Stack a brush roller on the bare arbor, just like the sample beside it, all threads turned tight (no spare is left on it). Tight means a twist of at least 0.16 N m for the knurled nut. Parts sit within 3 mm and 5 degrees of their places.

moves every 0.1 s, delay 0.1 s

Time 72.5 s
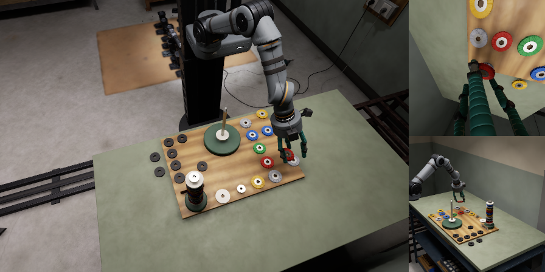C556 R581694365539589479416544531068e529588418

R460468523501486495500
R460468522502486494500
R460468521502486494500
R460468521501487495500
R460467521501487495500
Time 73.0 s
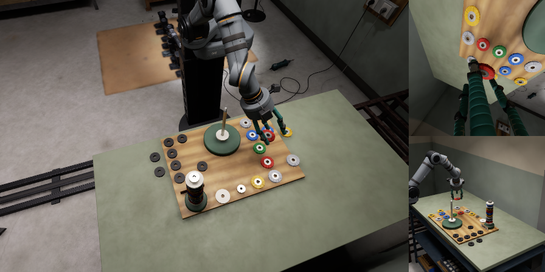C556 R557674378552585491416553508067e504577428

R460468521502487495500
R459469521502488495500
R458470521502488496500
R457471522502489496500
R457478521502491497500
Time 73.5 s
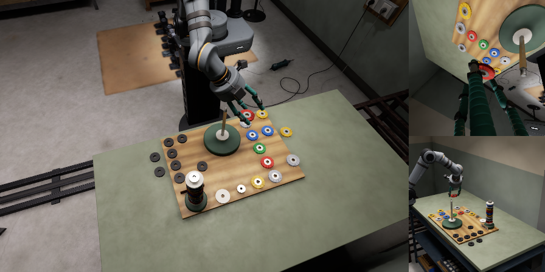C556 R534658390560580504420560492068e486571438

R457486521502492498500
R466498516502494498500
R480511509
R492514503
hold
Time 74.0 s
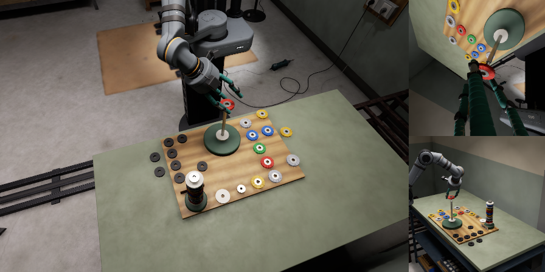C556 R522659396562578509423562488068e478571440

hold
hold
hold
hold
R500501500
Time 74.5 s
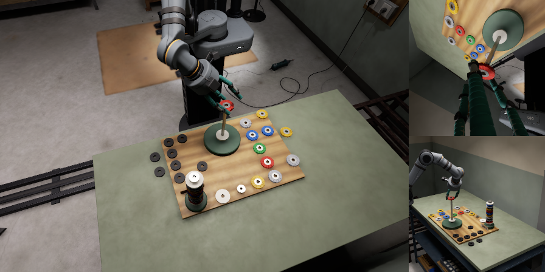C556 R522659396561579509422562488068e478571440

R499502500
R499504500
R499505500
R500505500
R500506500
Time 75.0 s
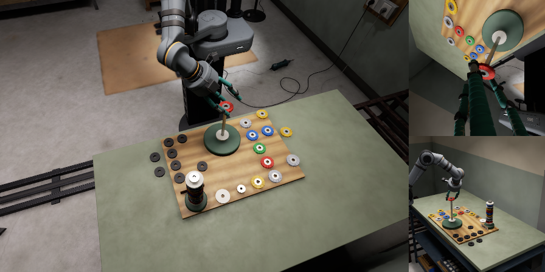C556 R522662396561579509422562488068e477572439

R500506500
R500506500
R500505500
R500505500
R500505500
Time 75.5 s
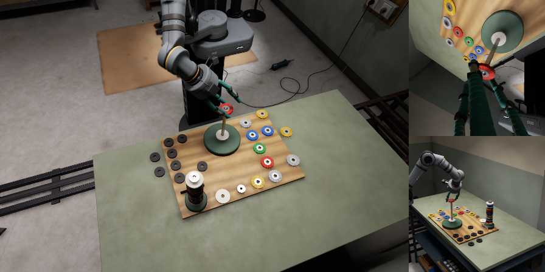C556 R522664396561579509422562488068e477573438

R500506500
R500505500
hold
hold
hold
R500506500499500504500
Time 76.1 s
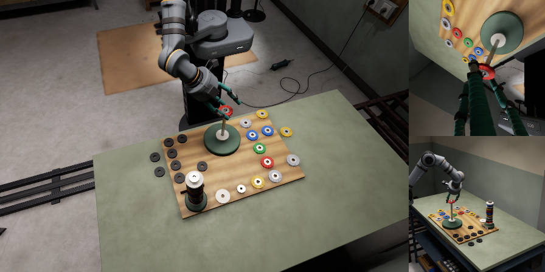C556 R522666396561579509422562488068e477573437

R501512501499500508500
R502517501498500513500
R502519501498500516500
R502519501498500517500
R502519501498500517500
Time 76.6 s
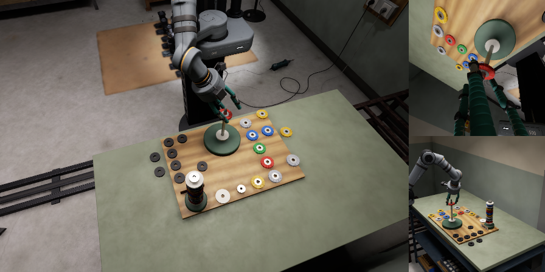C556 R523675396540591506410541486068e486571438

R502519501498500518500e524500500
R501519502498500518500
R501519502497500517500
R501519502498500517500
R500519502498500518500
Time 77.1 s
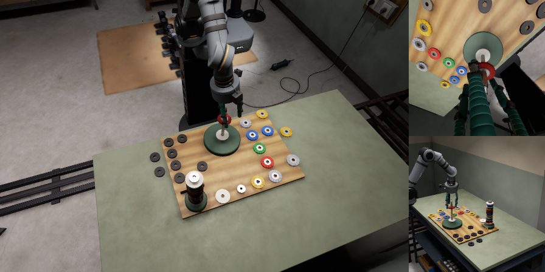C556 R524683396511599501402511485068e501571436

R500520502498501518500
R500522502498501517500
R499523502498501517500
R499525501498500517500
R499529501498500515500
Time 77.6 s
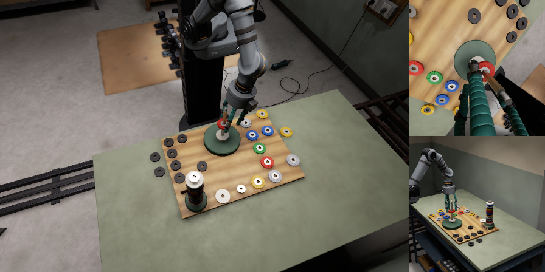C556 R524693396477597496404477485068e522578430

R499534501499501506500
R498536501500501497500
R498527501501501494500
R498517501501500497510
R499508501
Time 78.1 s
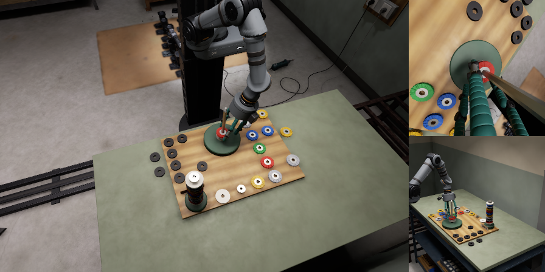C556 R524710396473596496405472485069e527588424

R499503501
hold
hold
hold
R500486500
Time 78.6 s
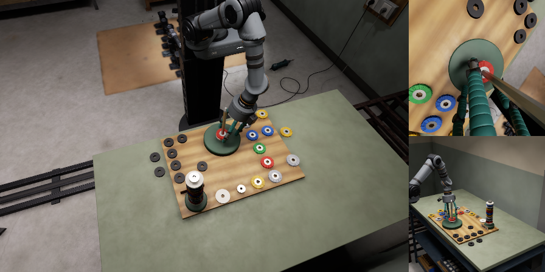C556 R524710396472596496405472485078e527588423

R500471500500500499489
R500459500500501499500
R499451500500502500500
R500447500501503500500
R500446500501505499500
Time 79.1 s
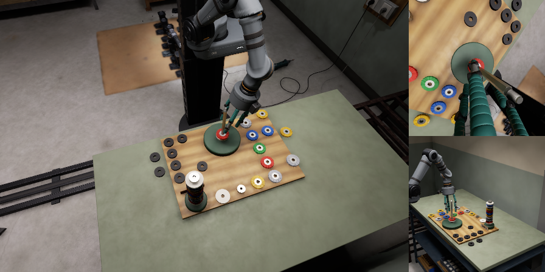C556 R524688396474596496404474488067e520574433

R500446499501506498500
R499447499501506498500
R495448497501507498500
R488452494501507497500
R472472489501507497500
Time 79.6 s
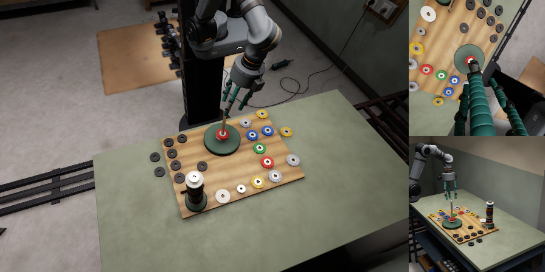C556 R522659395479598499402479499067e510565443

R457492485500508497500
R451509482500508496500
R452519483500508496500
R456528484499508496500e473511485
R460533486499508496500
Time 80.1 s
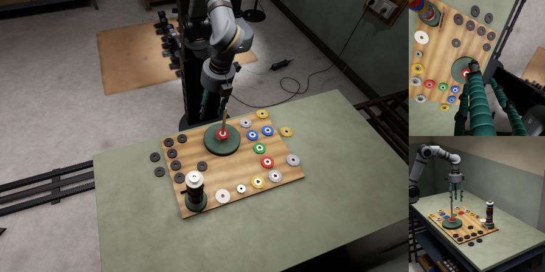C556 R498664386487599502402487514067e496568438

R464537487498508496500
R466540487498508496500
R469542488498507496500
R471543489498507496500
R472545490498507496500
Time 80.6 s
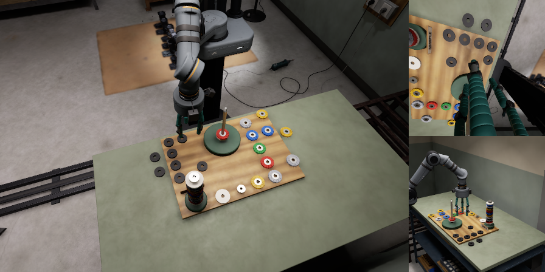C556 R480687380495600503404495528067e484578426

R474546490497506497500
R476544491497505498500
R480540493498504498500
R485531495
R490522496
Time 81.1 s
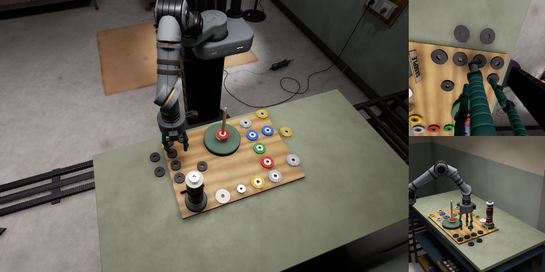C556 R468709377500600501407500536067e474592416

R495511498499500500500
hold
R500500499
hold
R501502500
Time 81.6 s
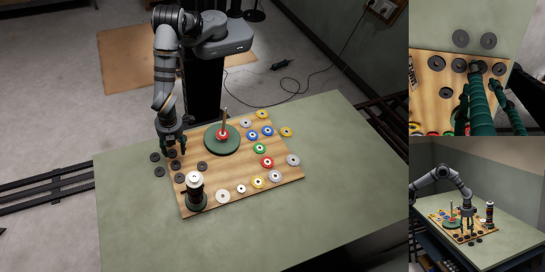C556 R466712376500600500407500536067e473594415

R501511500
R502520500
R501520499
R501515499499500500484
R500508500
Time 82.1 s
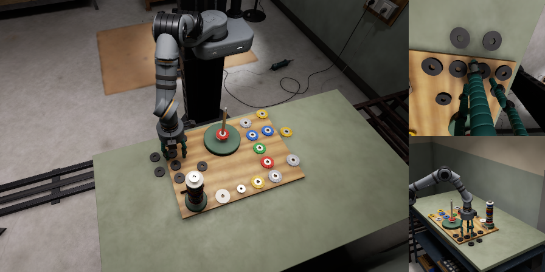C556 R467720376500600500407500536066e473599412

R500503501
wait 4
R500500500500500500506
hold
hold
R500489500
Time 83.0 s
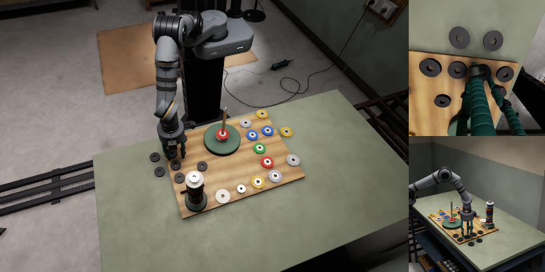C556 R467720376500600500407500536054e473600412

R503476501
R512464505
R523458508e515470519
R531457510501499500500e519470522
R534458512
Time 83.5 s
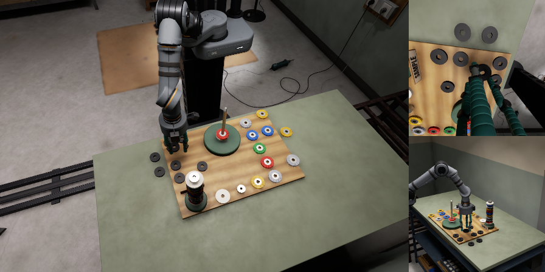C556 R474704378500600499407500536054e479585421

R536459512
R536460512501499500500
R537460512
R537460513502499499500
R537460513
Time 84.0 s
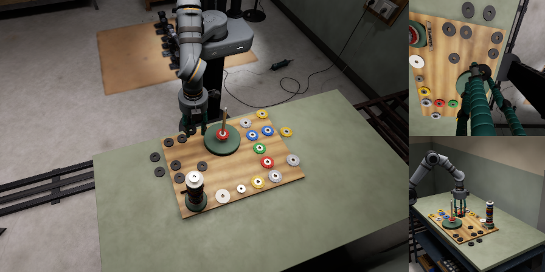C556 R495679385500600499406500534054e490571434

R537460512501499500500
R538461512501498500500
R540463513
R541472513
R539484513
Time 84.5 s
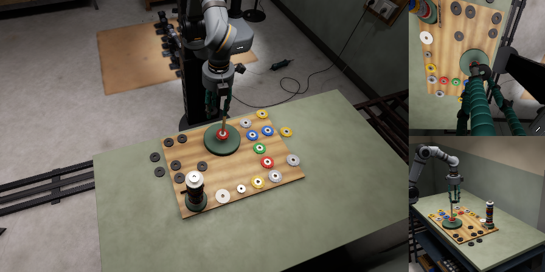C556 R513660391500600499405500532054e499564445

R526501508
R512513504
R503512501
hold
hold
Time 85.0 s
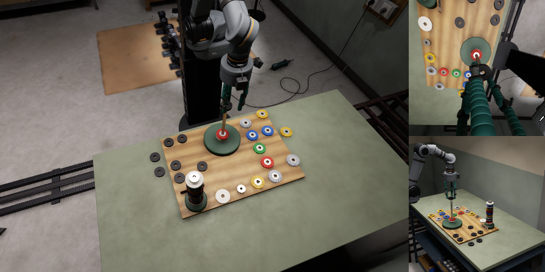C556 R523662394500600500405500532054e503565444

hold
hold
hold
R500501500
R500502500500502500500
R500504500
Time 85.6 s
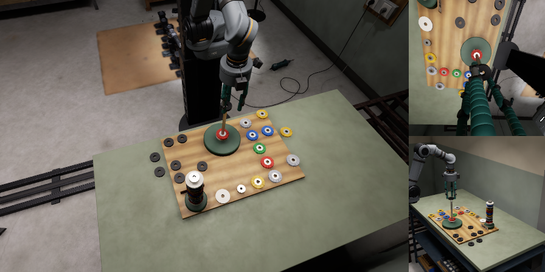C556 R523662394500600500406500533054e503565444

R500505500
R500506500
R500506500
R500505500
R500505500
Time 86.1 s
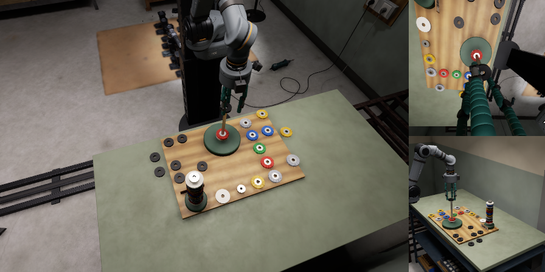C556 R523665394500600500406500534054e503565443

R500506500
R500506500
R500505500
R500505500
R500505501
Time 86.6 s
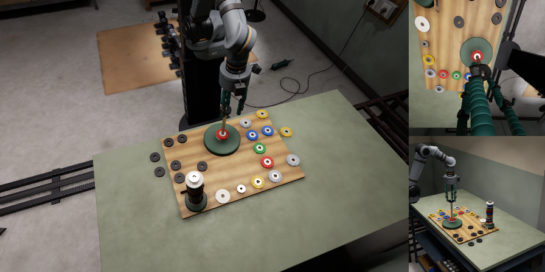C556 R523668394500600499406500533054e503566442

R500499500500500500500
hold
hold
hold
hold
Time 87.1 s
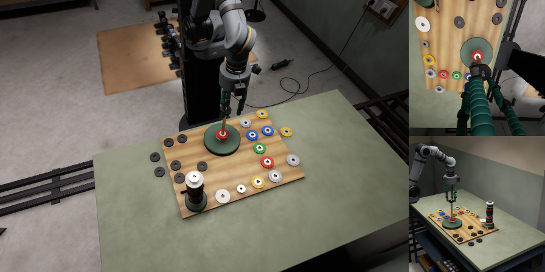C556 R523668394500600499406500533054e503566442

hold
R500499501501500500500
R501498500
hold
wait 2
R500501500
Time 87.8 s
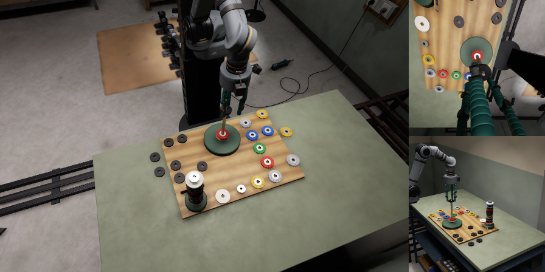C556 R523667394500600500406500533054e504566442

R500504500
R500505500
hold
hold
hold
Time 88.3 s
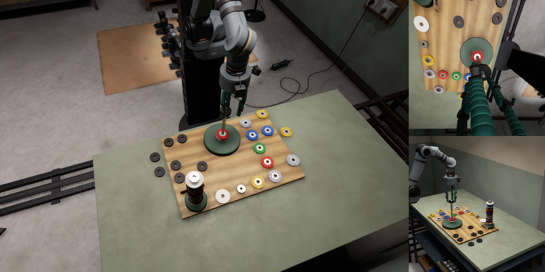C556 R523669394500600500406500533054e504566442

R500509500501500502500
R501519500502500505500
R501529500504500510500
R501536500505500513500
R501539500505500514500
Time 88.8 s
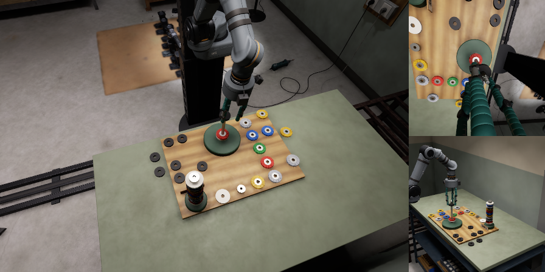C556 R523680393487599506407485533054e513572432

R501540500504500515500
R501540500504500513500
R500541500503500509500
R500535500501500503500
R500529501498500497500
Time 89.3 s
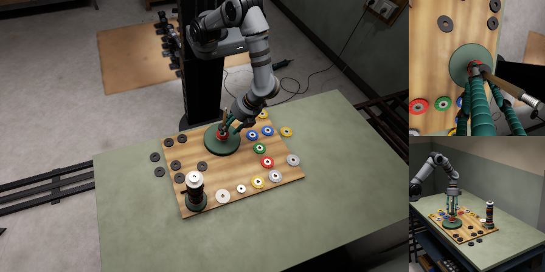C556 R523701393468594513412465531054e528587418

R500519501498500495500
R500510500499500497510
R500505500
hold
hold
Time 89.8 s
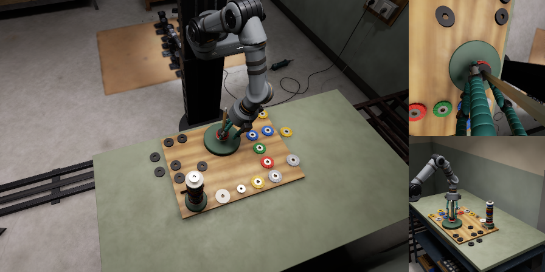C556 R524707393472596510410471532064e527589417

R499500500
hold
hold
hold
R500486500
R500471500500500500516
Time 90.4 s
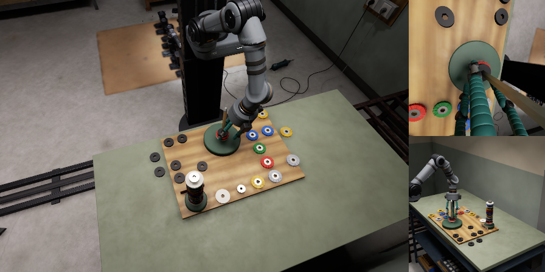C556 R523703393473596510410471532064e526587418

R500458501
R500451501500501500500
R500447500500501498500
R502448498499501496500
R509456492499502495500
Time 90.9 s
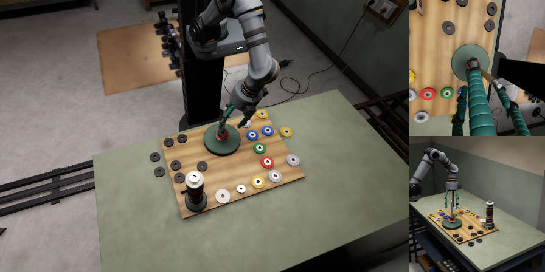C556 R524679393477597509409475533080e519573430

R519468485498502494500
R529494476498502492500
R535516470497502491500
R536529468496502491500
R536532469495502490500
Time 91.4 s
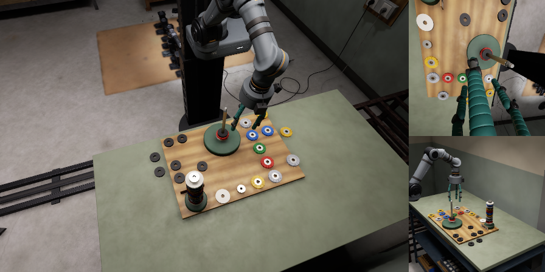C556 R538678380491599504408490538080e522577425

R536533471495502489500e507525479
R535533470495502489500
R534532470495502489500
R536532469494502489500
R536531469494502490500
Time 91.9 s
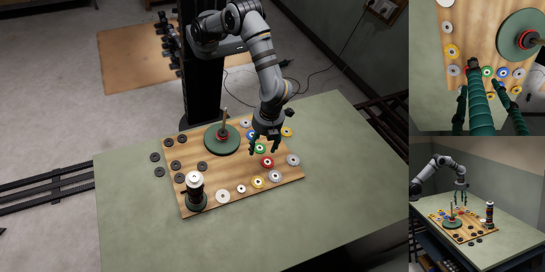C556 R559697363511599496410512542080e528592413

R536530470495502491500
R535528471496501492500
R532525472496501493500
R525518478
R518511485
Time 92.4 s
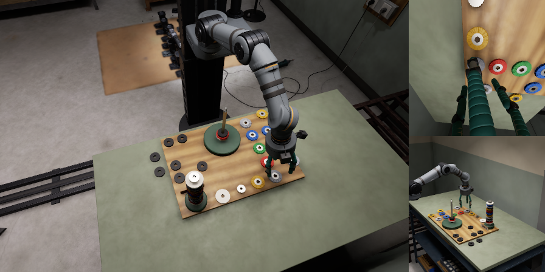C556 R574709350521597492412522543080e537610404

R510505492498500499500
hold
hold
hold
R501512500
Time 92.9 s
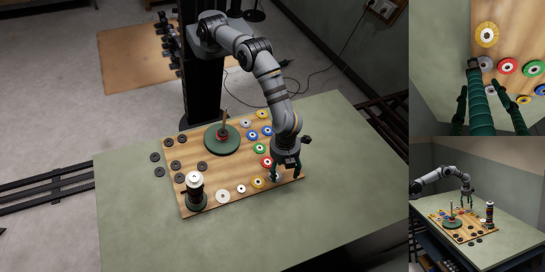C556 R576710348522597490413524542080e538613403

R500522499
R500522499
R499515499499501499484
R500508500
R499504500
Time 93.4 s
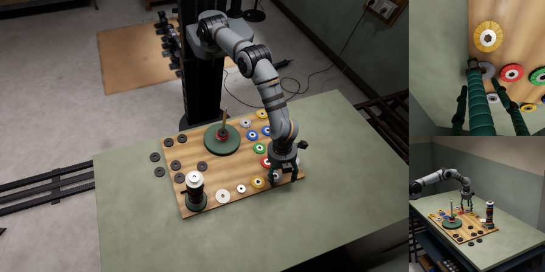C556 R576719348522597489413525543076e538618402

hold
hold
hold
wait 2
R501489500500500500506
R499477502500499500500
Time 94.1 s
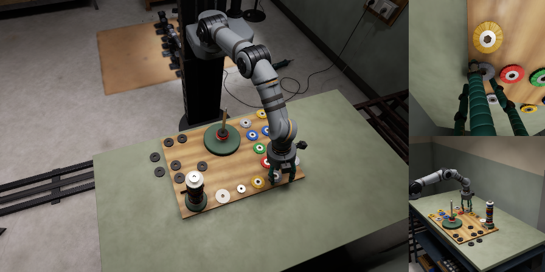C556 R576719348522597489413525543068e538617402

R491466508500497500500
R482461515500495500500
R475460521501493500500
R471462526502492501500
R470464528502490501500
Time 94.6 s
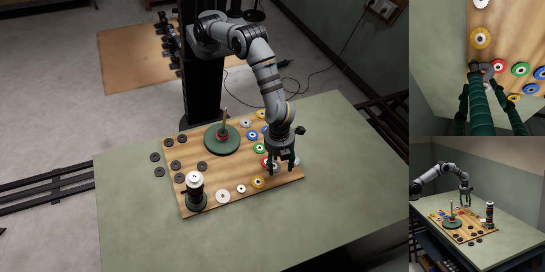C556 R568700355523597490410525535068e528597410

R470464529501489500500
R469464529501489500500
R469464528502488501500
R470464528502487501500
R470465528501487500500
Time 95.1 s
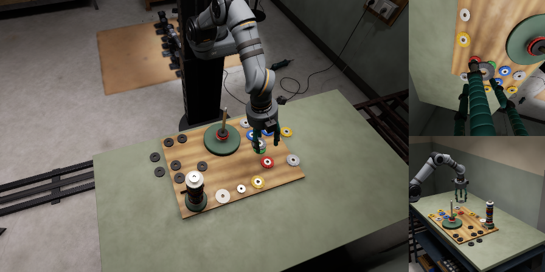C556 R552680370524597495404525516068e513579423

R468465528501488500500
R468465529502489501500e473483527
R468467529502490501500
R467470529501490500500
R466477529501491500500
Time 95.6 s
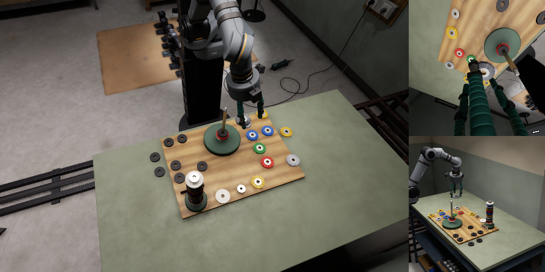C556 R533660387525597500403525494068e498568440

R468488527502494501500
R478502518502497501500
R490513508501498500500
R497511502
R499504500
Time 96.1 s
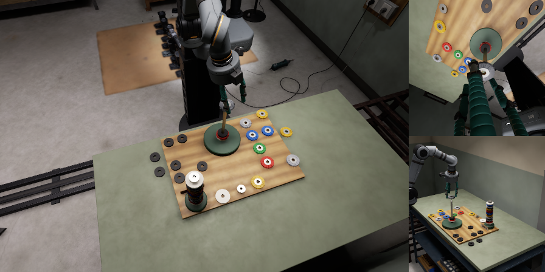C556 R524660395525597503404525488068e492565446

hold
hold
hold
hold
R500501500
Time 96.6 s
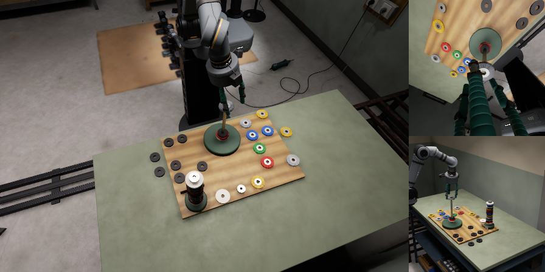C556 R523660395525597503404525488068e492565446

R500502500
R500504500
R499505500
R499505500
R500505500
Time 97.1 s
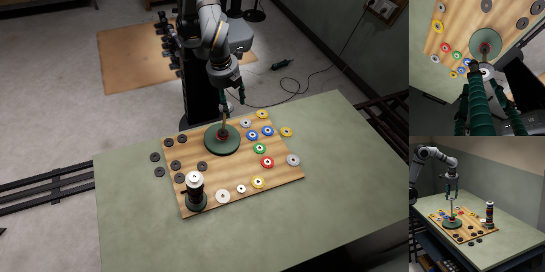C556 R523662395524597503404525488068e492566445

R501505500
R500506500
R500506500
R500505500
R500505500
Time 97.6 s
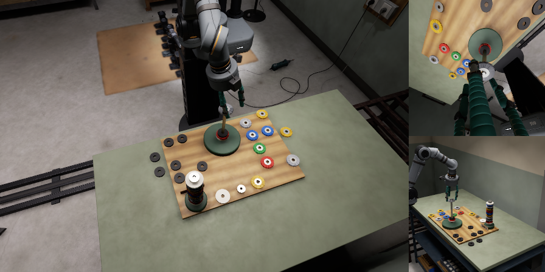C556 R523666395525597503404525488068e493566444

R500505500
R500504500
hold
hold
R500500499500500501500
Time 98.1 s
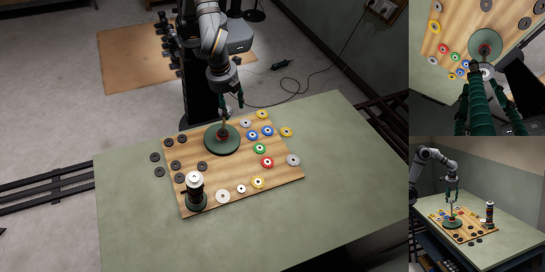C556 R523667395525597503404525488068e493567443

hold
hold
R501508500499500503500
R501517500499500507500
R502524500499500512500
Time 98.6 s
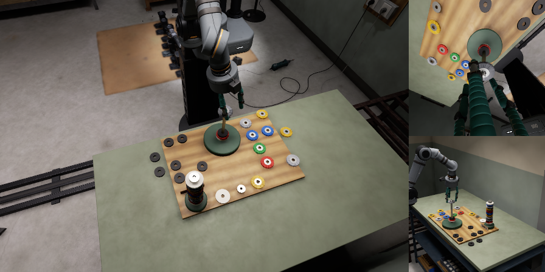C556 R523670396521598503403521488068e495567442

R502527500498500515500
R502527500497500516500
R501527500498500516500
R501528500498500516500
R501528500498500516500
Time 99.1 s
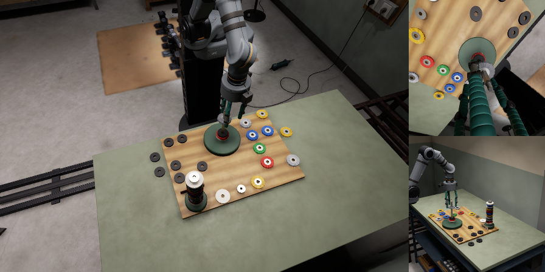C556 R524684396491600500401491488068e512572434

R501530500497500516500
R501532500497500515500
R500531500
R500527500500500499500
R500519500501500495500
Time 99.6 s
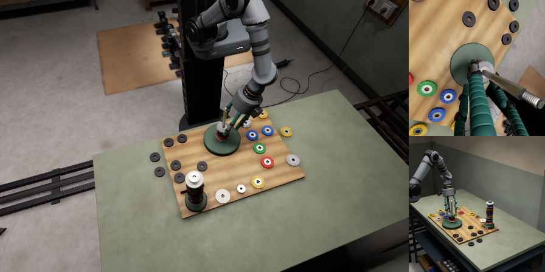C556 R524701396468595496406468489068e527583426

R500511500501500496510
R500505500500500498500
hold
hold
hold
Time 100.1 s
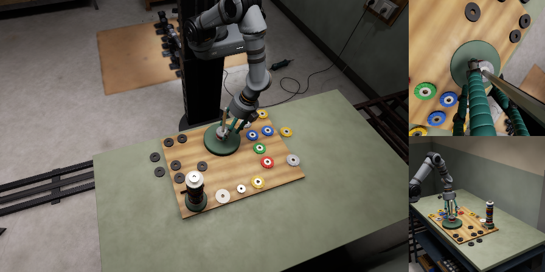C556 R524705396473596497405473488078e526584424

hold
R500488500
R500473500
R500460500500501500500
R500453500500502500488
